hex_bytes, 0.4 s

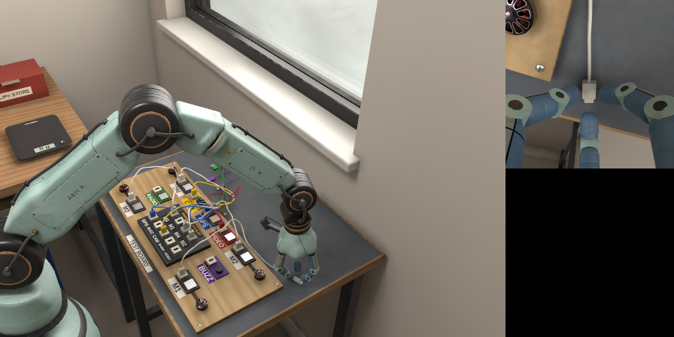R 110 901 756, 6 100 -5, 92 -4 40, 22, tips 0 -19 147, 16 9 147, -16 9 147. Base. Camera 934, 0 61 79, 100 0 0

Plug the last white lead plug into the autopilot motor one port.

82E7C48A080280081DD95800800800800800800800800800800800800
